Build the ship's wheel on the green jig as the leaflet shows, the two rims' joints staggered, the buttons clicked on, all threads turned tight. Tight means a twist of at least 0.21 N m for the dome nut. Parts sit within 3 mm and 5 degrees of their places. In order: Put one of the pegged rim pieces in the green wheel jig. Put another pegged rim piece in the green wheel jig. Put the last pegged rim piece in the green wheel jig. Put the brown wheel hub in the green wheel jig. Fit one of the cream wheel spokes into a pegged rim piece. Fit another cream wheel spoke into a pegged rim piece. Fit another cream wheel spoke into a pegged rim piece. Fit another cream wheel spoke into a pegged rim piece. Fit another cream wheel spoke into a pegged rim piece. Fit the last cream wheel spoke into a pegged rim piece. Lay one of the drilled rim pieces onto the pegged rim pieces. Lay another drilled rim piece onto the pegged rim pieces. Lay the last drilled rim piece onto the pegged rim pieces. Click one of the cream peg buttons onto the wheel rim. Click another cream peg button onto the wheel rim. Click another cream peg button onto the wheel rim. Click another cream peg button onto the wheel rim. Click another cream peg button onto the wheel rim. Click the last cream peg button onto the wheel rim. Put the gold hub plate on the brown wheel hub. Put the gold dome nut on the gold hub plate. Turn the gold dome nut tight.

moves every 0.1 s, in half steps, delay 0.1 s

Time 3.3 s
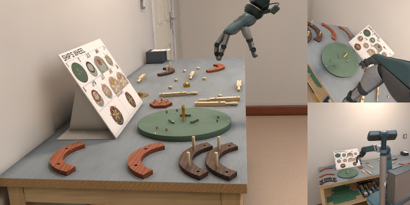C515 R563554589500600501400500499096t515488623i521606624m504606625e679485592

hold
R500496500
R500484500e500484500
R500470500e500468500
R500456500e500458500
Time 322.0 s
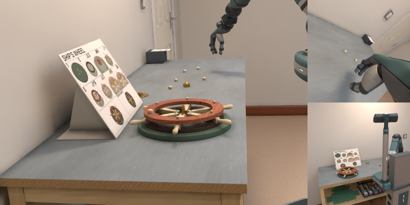C515 R578576775500600500454500589032t515524624i524570626m507571625e629473688

B500500476
R500500498
R500500498
hold
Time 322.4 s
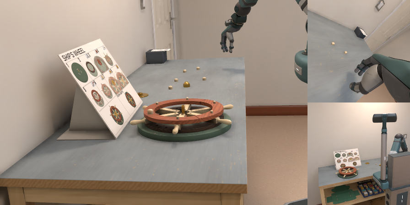C515 R590576782500600500461500592032t515524624i524570626m507571625e633473691

hold
R500500500
hold
hold
R473512525500498500500
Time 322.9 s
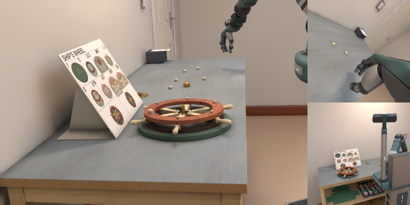C515 R590576782500600500461500592032t515524624i524570626m507571625e633473690

R447524551500496500500
R430534567500494500500
R427534570500494500500
R427532570500494500500
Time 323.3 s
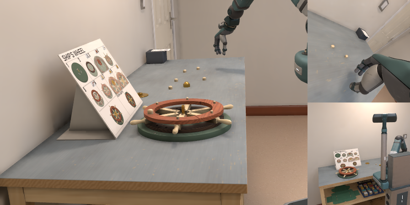C515 R581581791500600499459501591032t515524624i524570626m507571625e627481698

R427534570502494500500
R434532564502494501500
R443526554502496501500
R458516537
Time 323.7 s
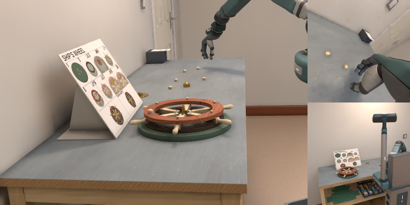C515 R566588805501600499455501589032t515524624i524570626m507571625e619500709

R473510523
R487504514
R494502508
R497502505
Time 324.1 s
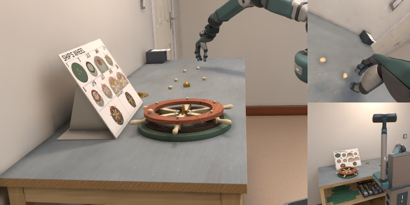C515 R560590811500600499454501589032t515524624i524570626m507571625e616512713

hold
hold
hold
R480518495500496500500
